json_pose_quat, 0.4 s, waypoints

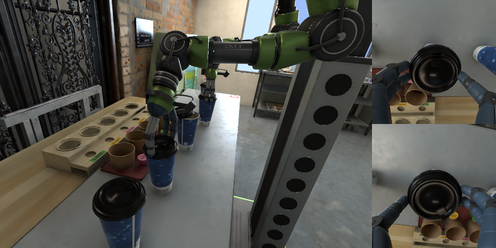R 276 -173 162, 1 0 -100, -24 97 0, 88, tips 0 -52 144, 12 53 146, -12 53 146. L 325 334 169, 1 1 -100, 10 99 1, 81, tips 0 49 145, 12 -49 147, -12 -48 147. Base. Camera 166 746 438, 20 -88 -43, -96 -26 7
{"right": {"position": [0.276, -0.173, 0.162], "rotation": [0.003, -0.120, 0.993, 0.001], "gripper": 0.088, "thumb": [0.000, -0.052, 0.144], "index": [0.012, 0.053, 0.146], "middle": [-0.012, 0.053, 0.146]}, "left": {"position": [0.325, 0.334, 0.169], "rotation": [0.003, 0.050, 0.999, 0.007], "gripper": 0.081, "thumb": [0.000, 0.049, 0.145], "index": [0.012, -0.049, 0.147], "middle": [-0.012, -0.048, 0.147]}, "base": [0.000, 0.000, 0.000]}

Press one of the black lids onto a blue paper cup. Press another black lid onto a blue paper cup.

{"right": {"position": [0.276, -0.173, 0.164], "rotation": [0.002, -0.120, 0.993, 0.000], "gripper": 0.074, "thumb": [0.000, -0.015, 0.139], "index": [0.012, 0.023, 0.144], "middle": [-0.012, 0.023, 0.144]}, "left": {"position": [0.340, 0.332, 0.173], "rotation": [0.006, 0.050, 0.999, 0.004], "gripper": 0.066, "thumb": [0.000, 0.031, 0.144], "index": [0.012, -0.035, 0.147], "middle": [-0.012, -0.035, 0.146]}}
